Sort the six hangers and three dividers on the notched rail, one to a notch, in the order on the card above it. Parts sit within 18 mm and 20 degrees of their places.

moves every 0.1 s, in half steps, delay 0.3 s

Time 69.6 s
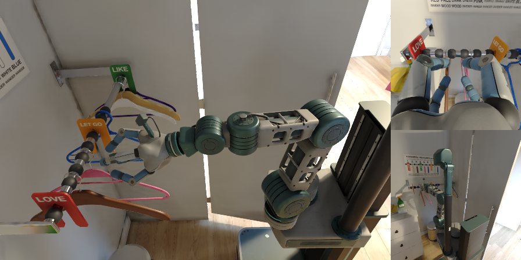C539 R440617375405532502524566571044t500468658i532500657m500532657r469500657e572605383

R504522608500500483500
R505522606500498483500
R504524605499498482500
R503524607499500482500
R503524607499500482500
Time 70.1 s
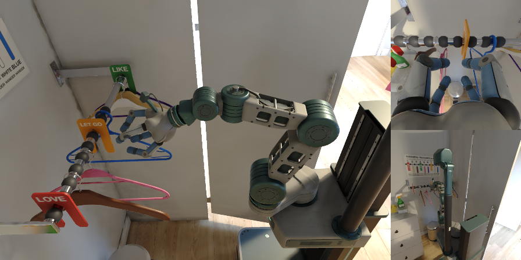C539 R442623403412547502534561571044t500468658i532500657m500532657r469500657e568607387

R504522605499500482500
R503524607499498482500e444486555
R505524606498498483500
R505524606498500483500
R504522605499500482500
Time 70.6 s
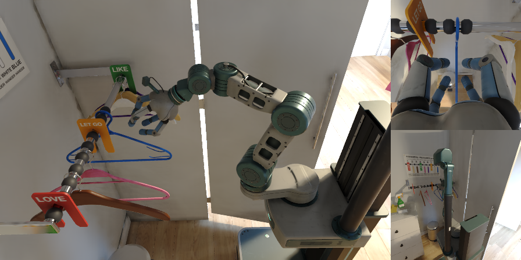C539 R443630431421561502544555571044t500468658i532500657m500532657r469500657e555605399

R504522605500500483500
R502524604499500484500
R503522600499500484500
R503522592499500484500
R502518574498500489500
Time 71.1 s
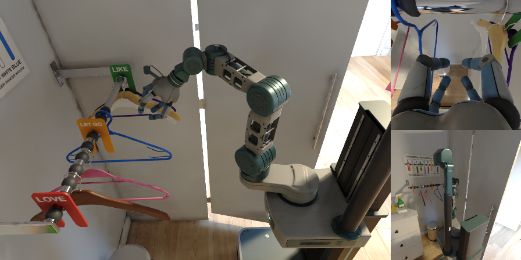C539 R445637459431572501552548570044t500468658i532500657m500532657r469500657e543603420

R502512551499500492500
R502504527
hold
hold
hold
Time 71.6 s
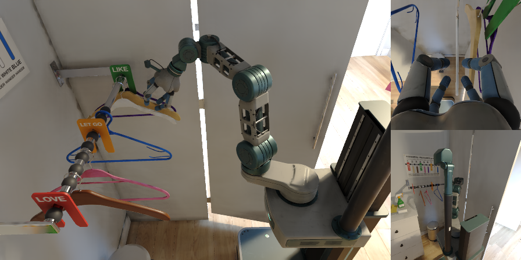C539 R446641476439579500556543570044t500468658i532500657m500532657r469500657e536604437

R487516500t500506500i496500501m500496501r504500501
R476530499m500496501
R470538497t500506500i496500500m500495500r504500500
R471536498502502501500t500506500i494500500m500494500r506500500
R474534501t500506500m500494500r506500500
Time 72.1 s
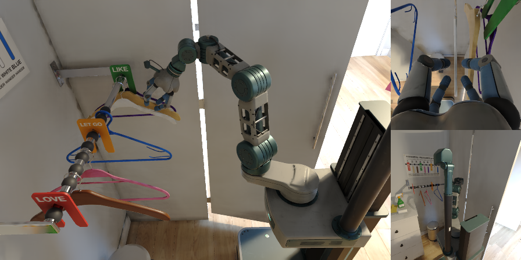C539 R443644476439579500556544570037t500473658i529500658m500529658r471500658e535604436

R479528502t500506500i495500500m500494500r505500500
R487516500t500506500i495500500m500494500r506500500
Rt500506500i495500500m500494500r505500500
Rt500506500i495500500m500494500r505500500
Rt500501499i495500500m500499499r506500500
